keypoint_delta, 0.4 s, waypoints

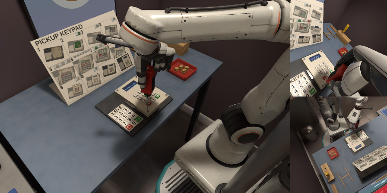R 12 471 533, -2 100 -1, 32 2 95, 35, tips 28 36 177, 33 94 178, 8 91 177, -14 61 80, -31 59 72. Base. Camera 1542, 1 73 69, 100 -1 0

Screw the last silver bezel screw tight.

R519480519500500520504500484t499539487i498479493m499484492r500500500l501500501 B500500500
